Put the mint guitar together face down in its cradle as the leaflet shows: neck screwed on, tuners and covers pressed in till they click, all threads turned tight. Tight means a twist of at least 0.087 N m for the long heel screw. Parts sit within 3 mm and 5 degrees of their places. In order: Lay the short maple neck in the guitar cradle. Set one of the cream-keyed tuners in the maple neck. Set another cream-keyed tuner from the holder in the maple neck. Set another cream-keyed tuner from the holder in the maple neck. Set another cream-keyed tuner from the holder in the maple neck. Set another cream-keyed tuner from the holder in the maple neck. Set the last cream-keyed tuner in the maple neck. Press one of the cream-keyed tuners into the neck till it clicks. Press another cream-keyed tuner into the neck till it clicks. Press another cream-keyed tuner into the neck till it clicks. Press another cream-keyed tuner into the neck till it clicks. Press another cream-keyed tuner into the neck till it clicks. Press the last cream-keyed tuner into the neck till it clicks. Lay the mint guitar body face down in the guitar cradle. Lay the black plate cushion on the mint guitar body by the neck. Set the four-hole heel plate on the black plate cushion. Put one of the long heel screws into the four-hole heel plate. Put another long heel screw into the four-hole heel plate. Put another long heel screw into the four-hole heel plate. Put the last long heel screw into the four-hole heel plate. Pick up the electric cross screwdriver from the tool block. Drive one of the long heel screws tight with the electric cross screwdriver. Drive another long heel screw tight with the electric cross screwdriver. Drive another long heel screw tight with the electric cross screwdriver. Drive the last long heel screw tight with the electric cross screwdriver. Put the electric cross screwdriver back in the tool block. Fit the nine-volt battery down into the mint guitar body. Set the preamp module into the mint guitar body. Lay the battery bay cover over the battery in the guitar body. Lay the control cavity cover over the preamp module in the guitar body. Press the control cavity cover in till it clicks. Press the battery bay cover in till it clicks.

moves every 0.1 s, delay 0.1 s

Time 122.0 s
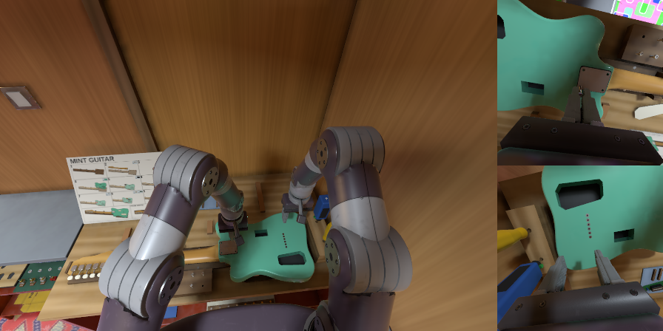C545 R542674356500600500400500490054e543558317 L488684345500600500400500492008e475566312

hold
L500506499
L500513499
L499514499
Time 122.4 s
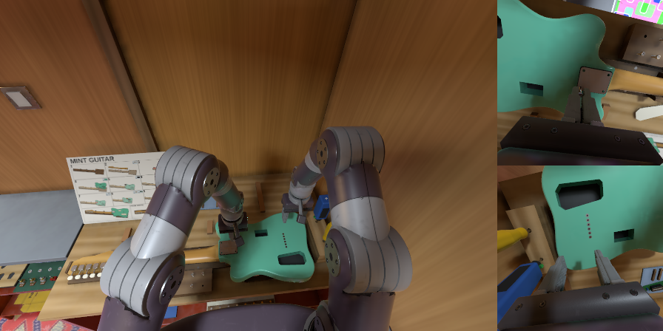C545 R542674356500600500400500490054e543558317 L488686345500600500400500492008e475566313

L499512499
hold
L499501499
hold
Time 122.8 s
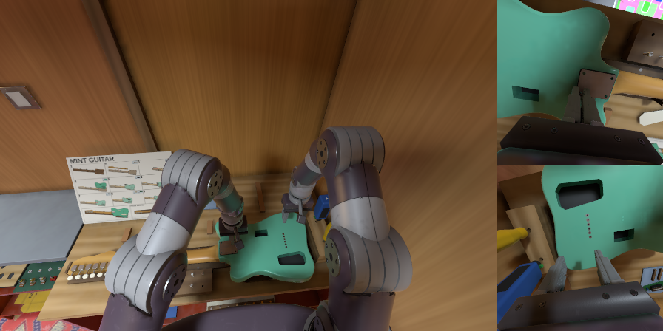C545 R542674356500600500400500490054e543558317 L488690345500600500400500492008e476570315

hold
L500499499500500500518
hold
hold
hold
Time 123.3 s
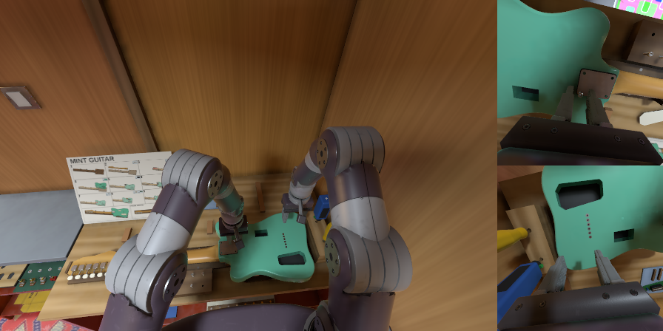C545 R542674356500600500400500490054e543558317 L488690345500600500400500492026e476570315

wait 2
L497496497
L494490494
L487488488
L478492480
L471496473
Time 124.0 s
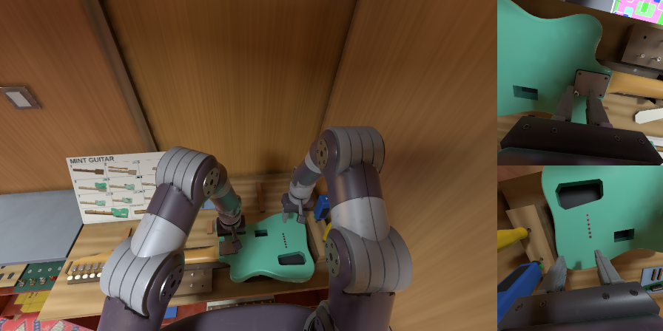C545 R542674356500600500400500490054e543558317 L485687342500600500400500492026e474567313

L467498468
L466502467
L466507468500500501500
L470511472
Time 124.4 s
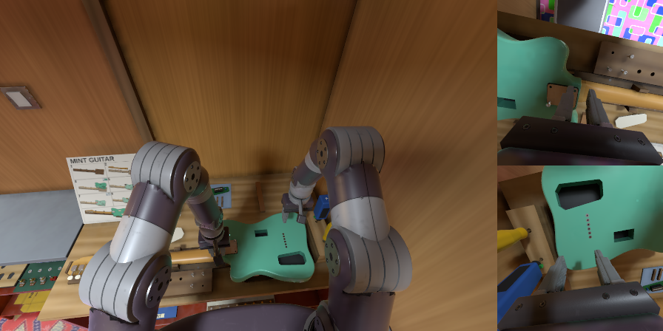C545 R542674356500600500400500490054e543558317 L472687330501600500400501492026e467562311

L475514476
Re500500499 L482516483e490514514
L490517490
L496514496
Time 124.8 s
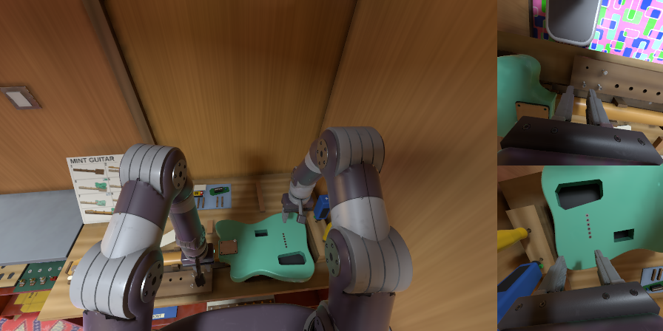C545 R542674356500600500400500490054e543559317 L461693320500600500400500492026e461566315

hold
hold
hold
hold
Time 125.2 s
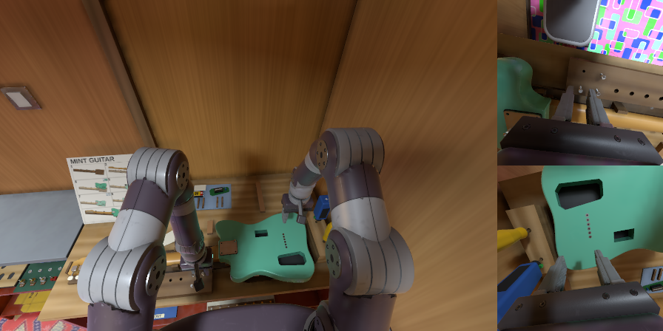C545 R542675356500600500400500490054e543559317 L460697319500600500400500492026e460570317

hold
L499503499
L499507499
L500509499
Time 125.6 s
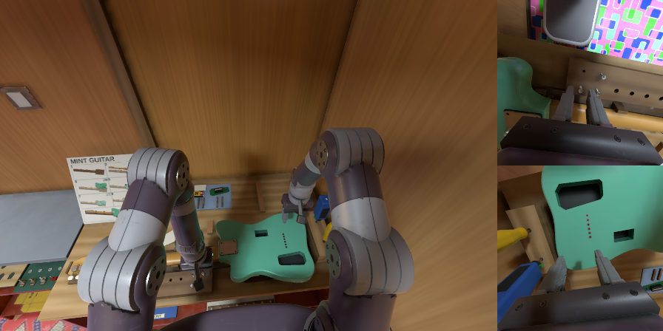C545 R542675356500600500400500490054e543559317 L460697319500600500400500492026e460570318

L500508499500501500500
L500504499
hold
hold
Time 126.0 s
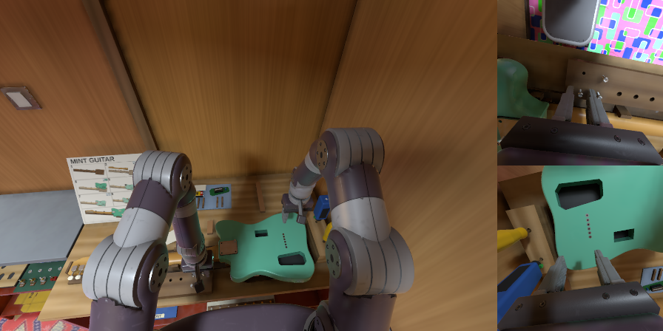C545 R542675356500600500400500490054e543559317 L460701319500600500400500493026e461574320

L499499499501500500474
hold
hold
hold
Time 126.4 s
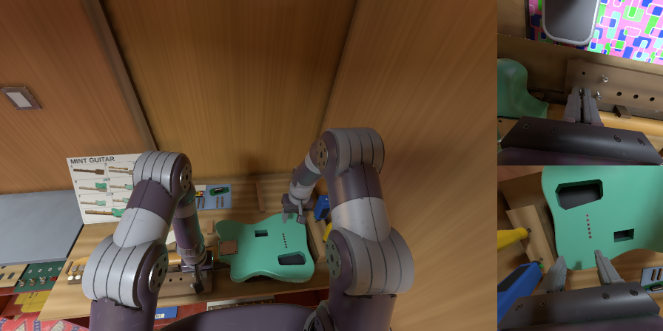C545 R542674356500600500400500490054e543559317 L460701319500600501400500493008e460573320

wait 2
L500498499
L500492499
L500485499
L500482499
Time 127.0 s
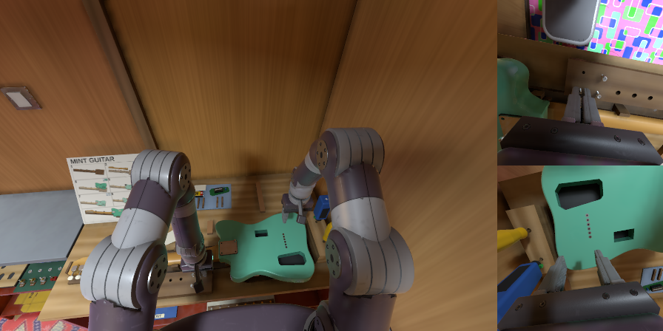C545 R542675356500600500400500490054e543559317 L460699319500600501400500493008e460572319

L501481499
L505477502
L511473506
L519468510
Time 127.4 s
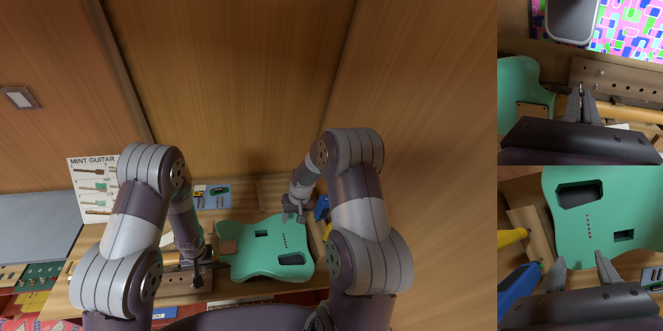C545 R542675356500600500400500490054e543559317 L461690320500600501400500493008e460564313

L527465514499500500500
L536473520
L543485523500499499500
L541493523
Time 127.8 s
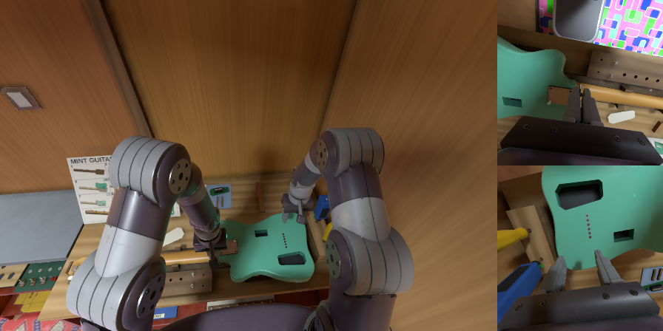C545 R542674356500600500400500490054e543559317 L474678327499600500400499492008e466554304

L537497521
L525503514
L513507507
L505505503
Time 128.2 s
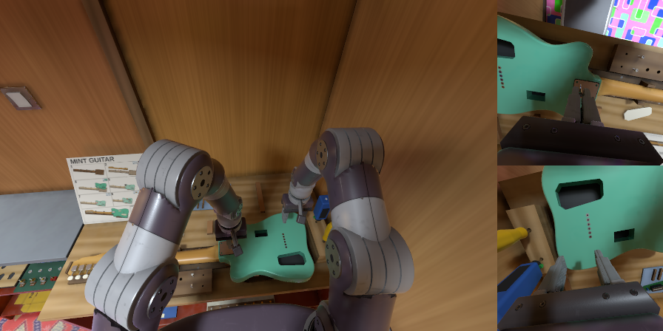C545 R541675356500600500400500490054e543559317 L487677335500600500400500492008e474557304

hold
L500500499
hold
hold
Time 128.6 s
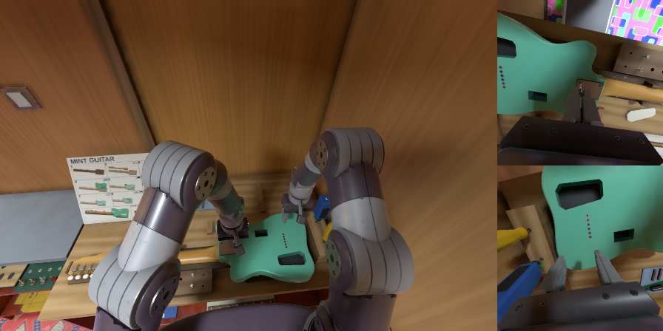C545 R542675356500600500400500490054e543559317 L488679335500600500400500492008e475559306

hold
hold
L499503500
L500507500
L500508500
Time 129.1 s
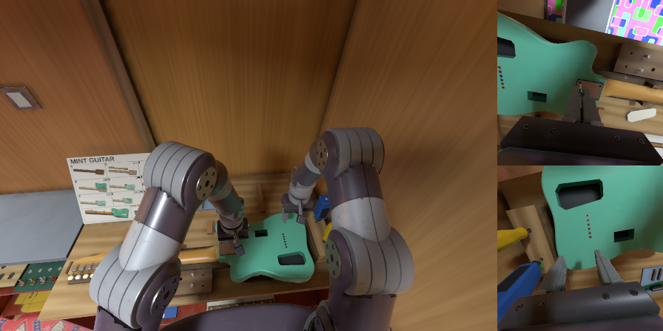C545 R542675356500600500400500490054e543559317 L488679335500600500400500492008e475559306

L500508499
L499508499
L499508499
L499505499
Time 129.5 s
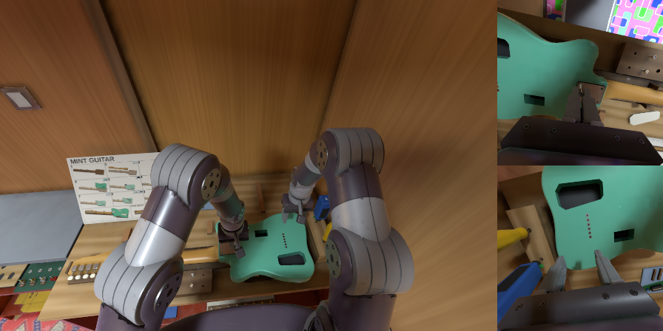C545 R542675356500600500400500490054e543559317 L488684335500600500400500492008e476562308

hold
hold
L500506499
L500513499
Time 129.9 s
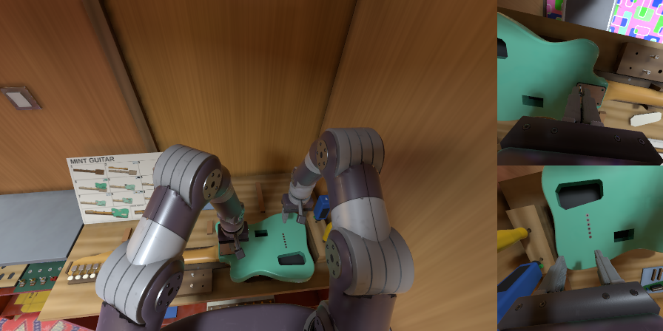C545 R542675356500600500400500490054e543559317 L488685336500600501400500492008e476563309

L499514499
L499511499
L499506499
hold
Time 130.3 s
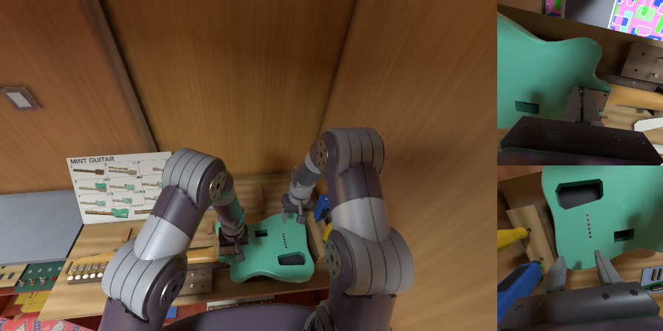C545 R542675356500600500400500490054e543559317 L488691335500600500400500492008e478567312

hold
L499500499500500500518
hold
hold
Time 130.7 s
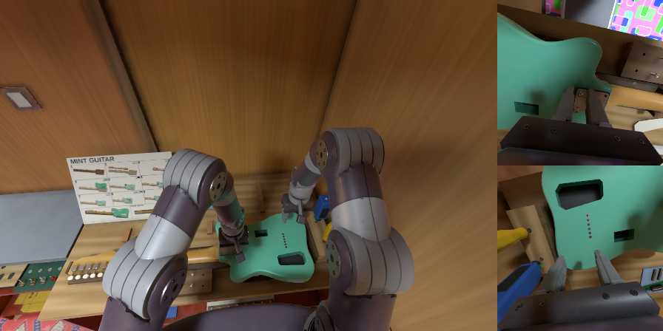C545 R542675356500600500400500490054e543559317 L488691335500600500400500492026e478568312

hold
L500499499
hold
L497495497
L492490494
L482489487
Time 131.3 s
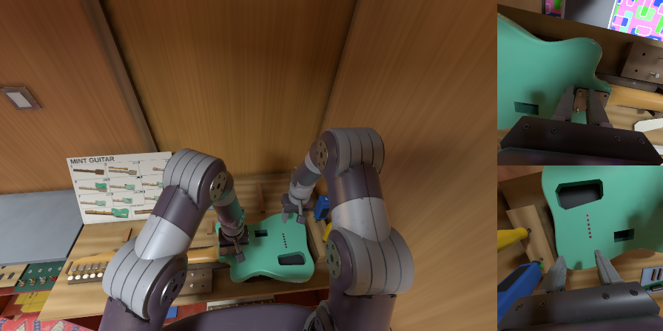C545 R542675356500600500400500490054e543559317 L488691335500600500400500492026e478567312

L471493478
L462496472
L456498469
L456501468500500501500
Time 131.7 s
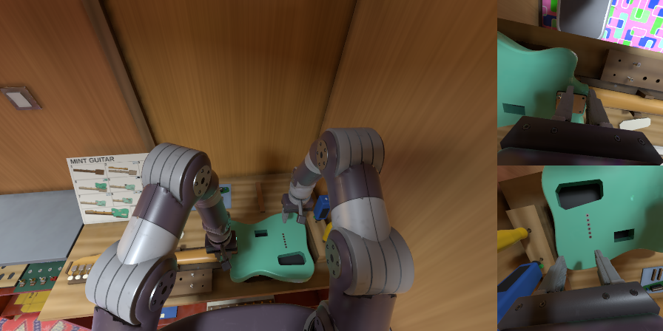C545 R542675356499600500400500490054e543559317 L477687327501600500400501492026e470562310

L456504468
Re500500501 L461510470e471507503
L466516474
L475518481
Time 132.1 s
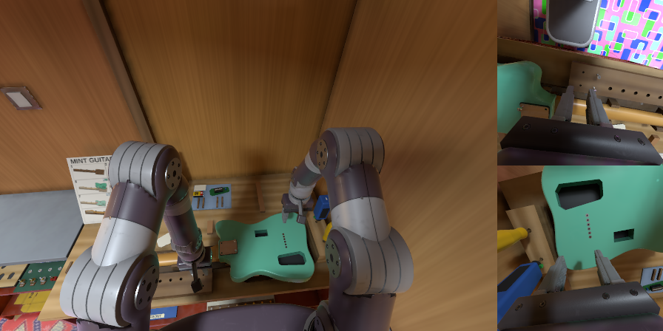C545 R542674356500600500400500490054e543559317 L459689315501600501400501492026e458561310

L485519489
L493516494
hold
hold
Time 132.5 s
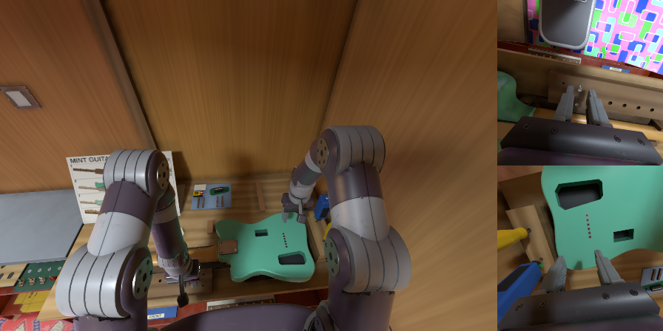C545 R542674356500600500400500490054e543558317 L451696309500600500400500492026e452569316

hold
hold
hold
L501503500500501500500
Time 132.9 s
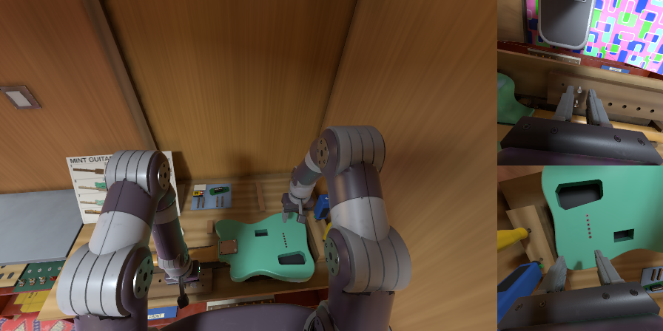C545 R542674356500600500400500490054e543558317 L451696309500600500400500492026e452569316

L501507500
L501508499
L501508498
L500505499
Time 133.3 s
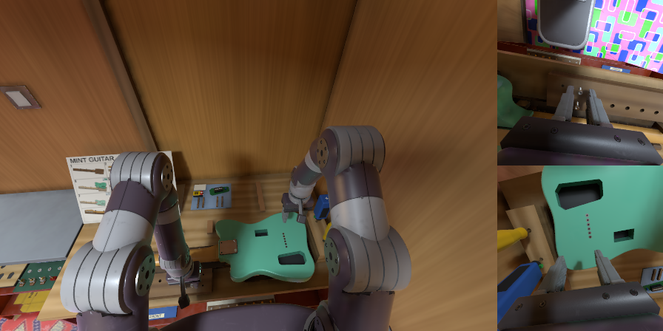C545 R542674356500600500400500490054e543558317 L452699309500600500400500493026e453572317

hold
hold
hold
L500499499500500500474
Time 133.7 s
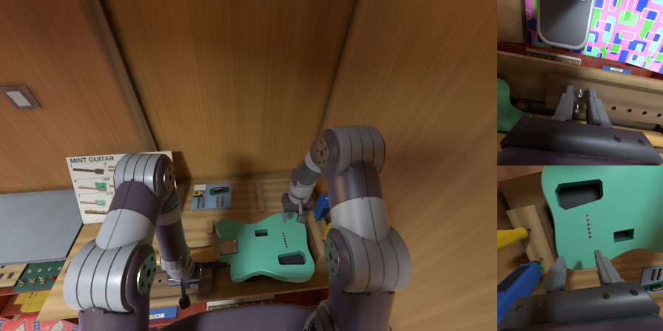C545 R542674356500600500400500490054e543558317 L452700309500600500400500493026e453574318

hold
hold
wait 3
L500495499
L500488499
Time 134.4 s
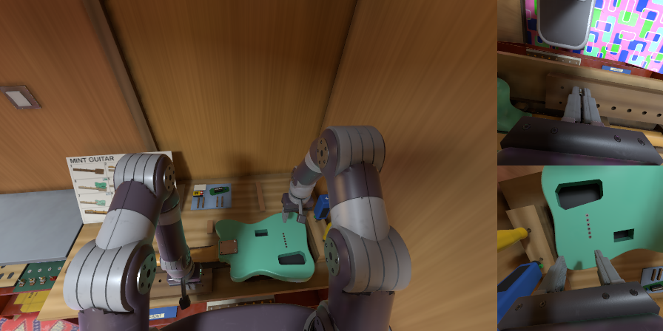C545 R542674356500600500400500490054e543558317 L452700309500600500400500493008e453573318

L500483499
L500482498
L502481502
L505479507
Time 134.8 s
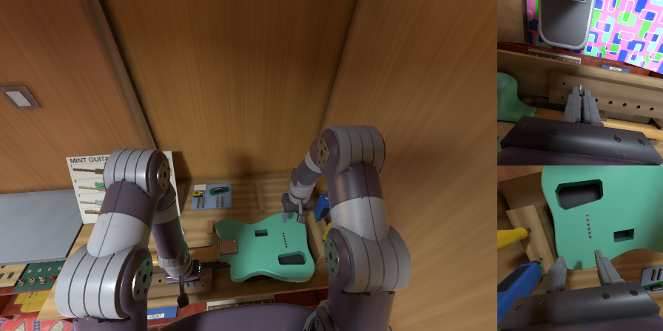C545 R542674356500600500400500490054e543558317 L452695309500600500400500493008e452567314

L510474514
L514468520
L519469526
L523477533
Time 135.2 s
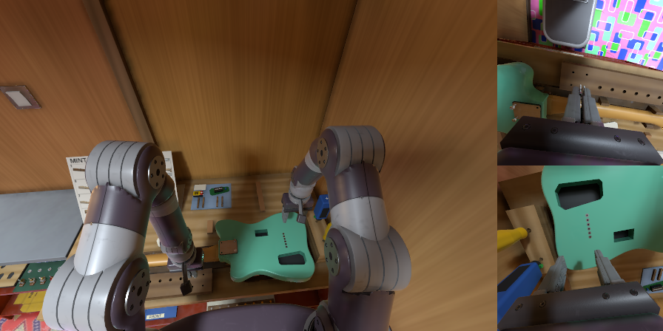C545 R542674356500600500400500490054e543558317 L455685314500600500400500493008e455556305

L527486539
L529493541
L527497539500499499500
L524498535
